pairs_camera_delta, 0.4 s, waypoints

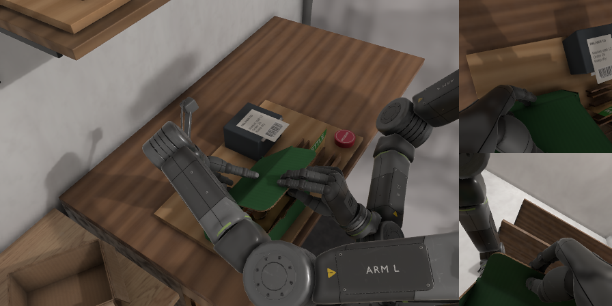R 108 57 810, -91 -28 29, -3 -68 -73, 0, tips 16 42 124, 25 55 126, 9 53 125, -10 43 56, -22 42 51. L 21 59 918, 88 29 37, 45 -26 -86, 96, tips 15 10 124, 24 -104 125, 7 -105 125, -10 -40 66, -22 -39 59. Base. Camera 840, -6 -69 -72

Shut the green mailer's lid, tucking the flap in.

R: position x=+1 y=+14 z=+14 rotation rx=+8.9 ry=-8.0 rz=+7.0 thumb thumb_x=+3 thumb_y=+32 thumb_z=-17 index index_x=-6 index_y=-20 index_z=-9 middle middle_x=-4 middle_y=-14 middle_z=-9 ring ring_x=+0 ring_y=-1 ring_z=+0 little little_x=+1 little_y=-2 little_z=+1 | L: position x=+0 y=+0 z=+1 thumb thumb_x=-1 thumb_y=+1 thumb_z=-1 index index_x=+0 index_y=+0 index_z=+1 middle middle_x=+0 middle_y=+1 middle_z=+0 little little_x=+1 little_y=+0 little_z=-1 | base forward=+0 left=+0 turn_left=+0.0
